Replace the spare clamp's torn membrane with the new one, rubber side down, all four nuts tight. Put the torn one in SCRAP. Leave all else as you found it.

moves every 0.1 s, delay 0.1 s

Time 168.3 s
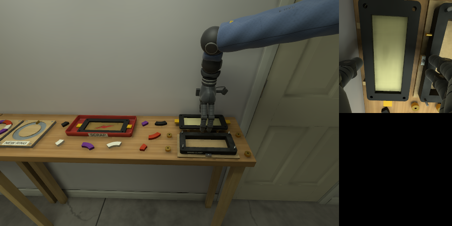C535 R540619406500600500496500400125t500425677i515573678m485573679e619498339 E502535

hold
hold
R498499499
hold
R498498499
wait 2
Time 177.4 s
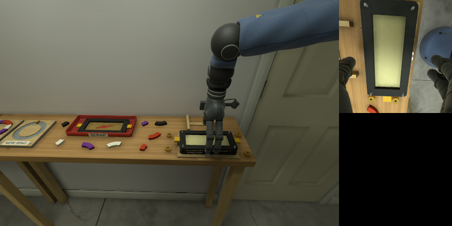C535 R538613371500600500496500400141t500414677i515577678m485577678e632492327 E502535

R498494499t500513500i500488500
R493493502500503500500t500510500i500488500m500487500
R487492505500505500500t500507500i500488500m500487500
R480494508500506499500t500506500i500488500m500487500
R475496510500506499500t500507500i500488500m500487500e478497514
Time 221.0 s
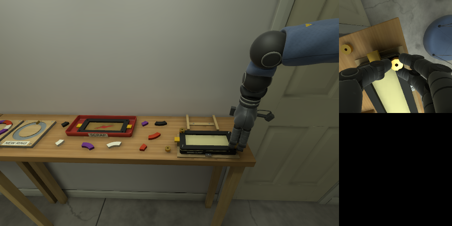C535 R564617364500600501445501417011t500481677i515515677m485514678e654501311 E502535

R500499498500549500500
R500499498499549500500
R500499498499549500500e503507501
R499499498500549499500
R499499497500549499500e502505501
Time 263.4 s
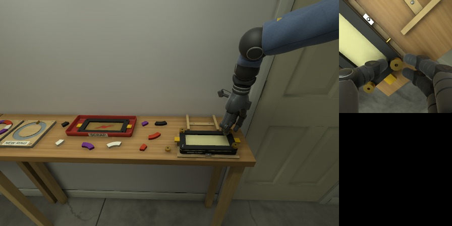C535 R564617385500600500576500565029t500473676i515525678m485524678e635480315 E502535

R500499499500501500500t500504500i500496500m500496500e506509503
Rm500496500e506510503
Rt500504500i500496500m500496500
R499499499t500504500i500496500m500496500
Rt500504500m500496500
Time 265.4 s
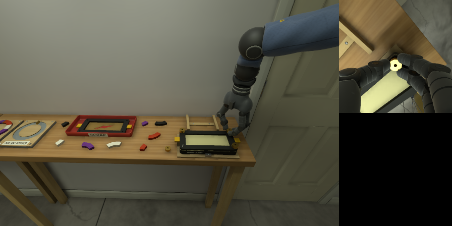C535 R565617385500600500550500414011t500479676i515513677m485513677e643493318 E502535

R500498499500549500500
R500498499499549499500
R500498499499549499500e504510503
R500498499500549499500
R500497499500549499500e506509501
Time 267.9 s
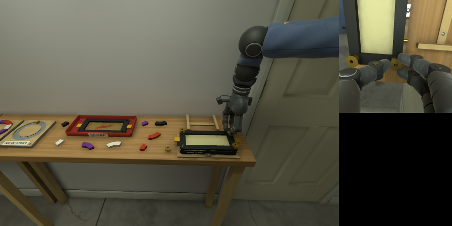C535 R565617385500600500503500600012t500479676i515514677m485513678e650509321 E502535

R499496499t500498500i500502500m500502500e498490497
R499496499500496500500t500498500i500503500m500503500e497491498
R499498499500479500500t500497500i500503500m500504500e498492498
R499499499501462500500t500495500i500508500m500509500
R499498499501453500500t500498500i500508500e498494498
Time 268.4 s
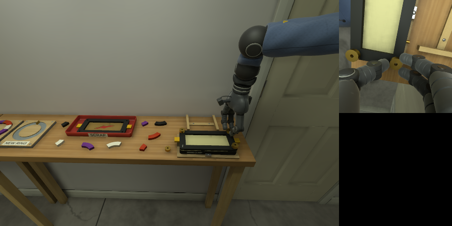C535 R565617385500600500474500597021t500475676i515518678m485519678e648504320 E502535

R500498499500451500500
R499498499500451500500e497494499
R499499499500451500500
R499499499501451500500e497493499
R498499499501451501500t500499500
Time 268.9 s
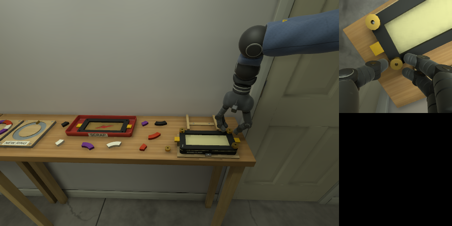C535 R565617385500600500408500539027t500475676i515525678m485524678e646499319 E502535

R498498499500451500500
R499498499500453500500
R499498500500454500500
R499499500501454500500
R499499499501453500500e498496499
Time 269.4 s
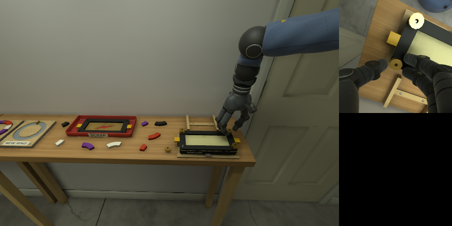C535 R565617385500600500416500446028t500474676i515525678m485524678e645497319 E502535

R499498499500452500500
R499498499500451500500e496493498
R499499499501452500500
R498498499501452501500e497493498
R498498499500451500500
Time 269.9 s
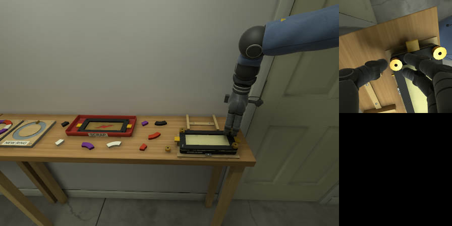C535 R565617385500600500490500400028t500474676i515525678m485524678e643493317 E502535

R499499499500451500500e495492499
R499499499500451500500
R499498498501451501500e496492497
R498498498501451501500
R499498499501452500500
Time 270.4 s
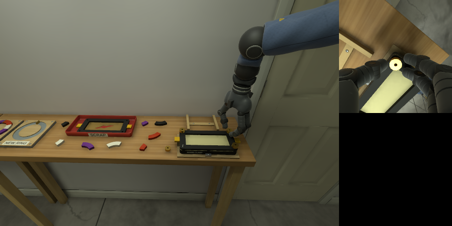C535 R565617385500600500566500425028t500474676i515525678m485524678e640487316 E502535

R499498500500452500500e494492500
R499499499500451500500
R499499498501451500500e494491498
R499498498501451501500
R499498499500452501500e493491498
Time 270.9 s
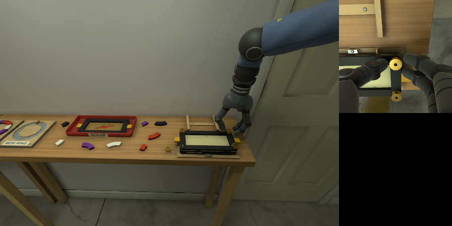C535 R565617385500600500600500506028t500474676i515525678m485524678e637482315 E502535

R499499499500451500500
R499498499501453500500
R499498499501470500500
R499499499500488500500
hold
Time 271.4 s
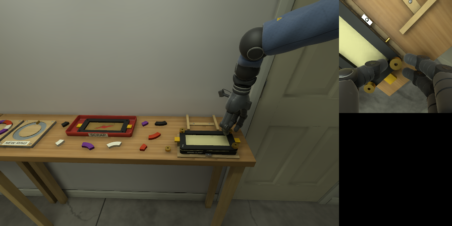C535 R565617385500600500576500565028t500474676i515525678m485524678e633478315 E502535

hold
R499499499t500502500i500498500m500497500
R499499499500501500500t500504500i500496500m500495500e506509502
Re507510503
Rt500504500i500496500m500495500
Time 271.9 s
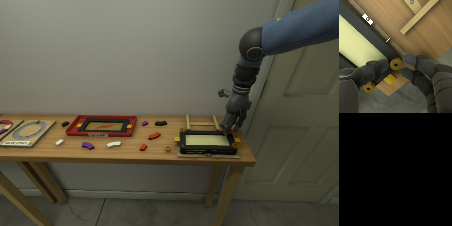C535 R565617385500600500577500564022t500477676i515522678m485521678e635480315 E502535

Rt500504500i500496500m500495500
R499499499t500499500i500496500m500495500
Ri500496500m500495500
Ri500496500m500495500
Ri500496500m500500499
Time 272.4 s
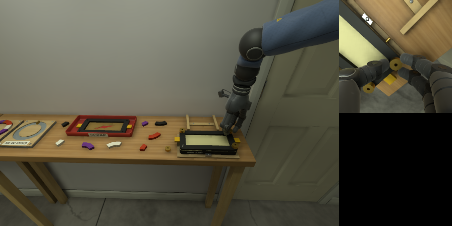C535 R565617385500600500577500564017t500477676i515517678m485515678e635480315 E502535

R499498499500503500500i500496500
R498498499500520500500t500503499i500499499m500497499
R498499499500538499500t500509498i500495498m500492498e507510503
R499499499500547499500t500512496i500492497m500489497
R499499499500549499500t500512496i500491497m500488496e508512503
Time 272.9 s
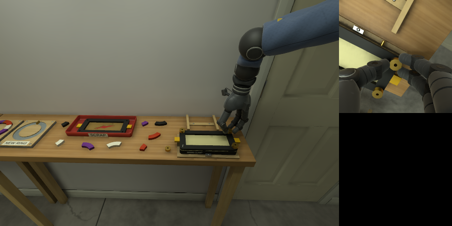C535 R565617385500600500597500523014t500478676i515515678m485514678e637483316 E502535

R499499499500549500500t500514495i500490496m500487495
R499498499500549500500t500513495e508512502
R499499500500549500500t500514495m500487495
R499499500499549499500e506511504
R499498499499549499500
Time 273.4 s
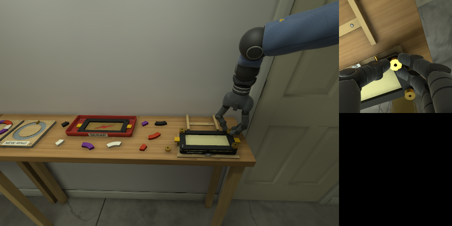C535 R565617385500600500578500437012t500479676i515513677m485513678e641489317 E502535

R500499499500549499500e506511503
R500499499500549499500
R500498499500549500500e506510501
R500499499500549500500
R500499499500549499500
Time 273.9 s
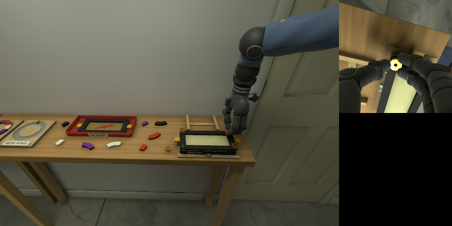C535 R565617385499600501498501400011t500479676i515513677m485514678e644494318 E502535

R500499499499549499500e504510503
R500498499499549500500
R500498499500549500500e505510502
R500499499500549499500
R500499499499549499500i500492497m500485494e503509503
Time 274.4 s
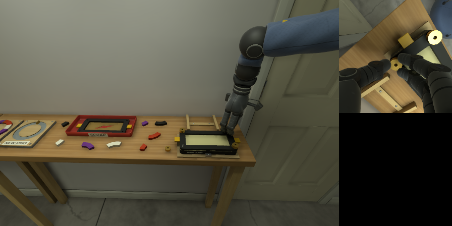C535 R565617385500600501420500440011t500480676i515513677m485514678e646499319 E502535

R499498499499549500500
R499498499500549500500e504509501
R500499499500549499500
R499498499500549499500e503508502
R499498499500549500500
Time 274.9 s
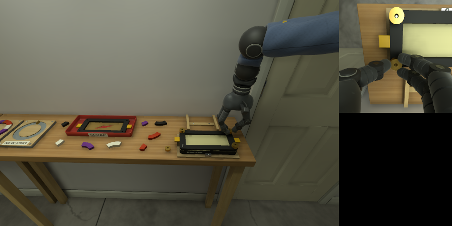C535 R565617385500600500406500535011t500480676i515514677m485514678e648502320 E502535

R500498499500548500500e504509501
R500499499499549500500
R499498499499549500500e503508502
R499498499500549499500
R499499499500549499500e503508502
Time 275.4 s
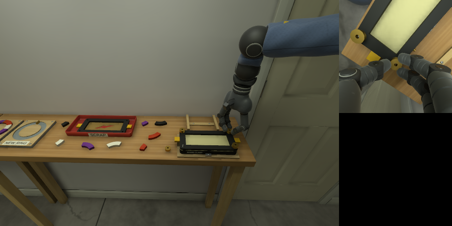C535 R565617385500600500462500592011t500480676i515514677m485513678e649507320 E502535

R499499499500544500500
R500498499500526500500
R500498499500509500500
hold
hold
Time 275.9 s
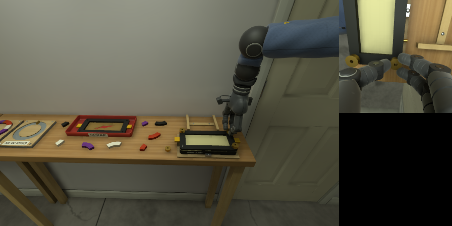C535 R565617385499600500503500600011t500480676i515514677m485513678e650509321 E502535

Rt500509497i500494498m500490496e498495499
R499498499t500503499i500498499m500497499e496490498
R499497499t500499500i500501500m500501500e496489498
R499498499500496500500t500498500i500502500m500502500e496490498
R500498499500480500500t500497500i500503500m500503500e497492498
